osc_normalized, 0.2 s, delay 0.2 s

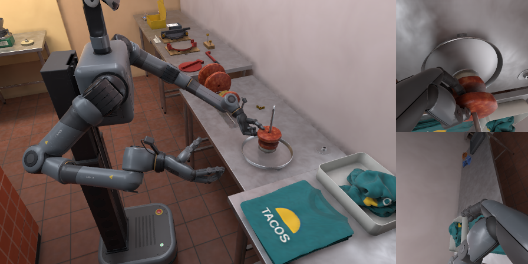R 360 -426 1200, 92 39 8, 38 -82 -42, 96, tips 17 -13 122, 29 106 123, 6 107 125, -18 107 121. L 719 -15 931, 67 -74 4, 11 14 98, 5, tips 16 -32 123, 25 -62 124, 6 -45 64, -14 -43 56. Base. Camera 225 -1040 1775, 13 78 -61, 98 -18 -2

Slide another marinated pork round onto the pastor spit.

[0.000, 0.000, 0.000, 0.000, 0.000, 0.000, -1.00, 0.000, 0.000, 0.000, 0.000, 0.000, 0.000, 0.000, 0.000, 0.000, 0.000, 0.000, 0.000, -0.016, 0.014, -0.011, 0.082, 0.078, 0.006, 0.85, -0.006, 0.032, 0.006, 0.000, -0.031, 0.006, 0.000, 0.000, 0.000, 0.000, 0.000, 0.000, 0.000, 0.000, 0.000]
